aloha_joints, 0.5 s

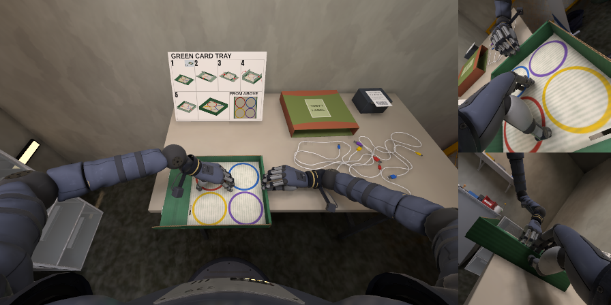R joints 35 47 -76 70 -10 69 49, 414 -139 839, 0 80 -60, -1 60 80, 9, tips 15 40 122, 21 64 127, 4 65 126, -12 64 121, -28 56 109. L joints 51 39 -85 98 81 -43 -40, 422 53 815, 1 -2 -100, -1 100 -2, 96, tips 16 9 122, 21 -105 124, 4 -107 125, -13 -107 122, -28 -103 103. Torso joints 761. Base. Head 0 54. Camera 120 0 1463, 58 0 -81, 0 -100 0
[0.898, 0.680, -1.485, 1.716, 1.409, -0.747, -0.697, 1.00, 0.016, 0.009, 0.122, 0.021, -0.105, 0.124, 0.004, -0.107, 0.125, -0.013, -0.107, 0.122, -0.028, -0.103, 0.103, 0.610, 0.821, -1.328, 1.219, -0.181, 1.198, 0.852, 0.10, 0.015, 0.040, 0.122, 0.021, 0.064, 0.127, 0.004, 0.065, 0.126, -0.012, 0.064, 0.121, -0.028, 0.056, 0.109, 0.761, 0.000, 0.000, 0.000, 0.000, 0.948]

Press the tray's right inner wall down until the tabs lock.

[0.896, 0.670, -1.497, 1.694, 1.400, -0.758, -0.694, 0.89, 0.016, 0.008, 0.122, 0.021, -0.105, 0.124, 0.004, -0.098, 0.128, -0.013, -0.107, 0.122, -0.028, -0.105, 0.102, 0.661, 0.919, -1.334, 1.403, -0.207, 1.081, 0.946, 0.08, 0.015, 0.034, 0.124, 0.021, 0.059, 0.125, 0.004, 0.059, 0.125, -0.012, 0.060, 0.121, -0.028, 0.061, 0.109, 0.761, 0.000, 0.000, 0.000, 0.001, 0.948]
